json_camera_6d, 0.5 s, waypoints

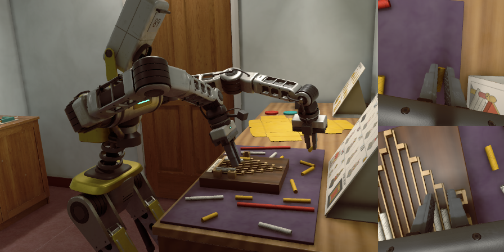R 146 110 1122, 37 92 8, -38 23 -90, 21. L 447 71 1309, 24 83 49, 85 6 -53, 11. Base. Camera 457, -6 -97 -23
{"right": {"position": [0.146, 0.110, 1.122], "rotation": [0.846, -0.305, -0.438, -0.380, 0.233, -0.895], "gripper": 0.021}, "left": {"position": [0.447, 0.071, 1.309], "rotation": [0.473, -0.547, 0.691, 0.846, 0.064, -0.529], "gripper": 0.011}, "base": [0.000, 0.000, 0.000]}

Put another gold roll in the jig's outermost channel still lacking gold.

{"right": {"position": [0.170, 0.132, 0.997], "rotation": [0.806, -0.280, -0.521, -0.471, 0.231, -0.852], "gripper": 0.021}, "left": {"position": [0.329, 0.071, 1.232], "rotation": [0.835, -0.474, 0.279, 0.405, 0.188, -0.895], "gripper": 0.009}, "base": [0.000, 0.000, 0.000]}
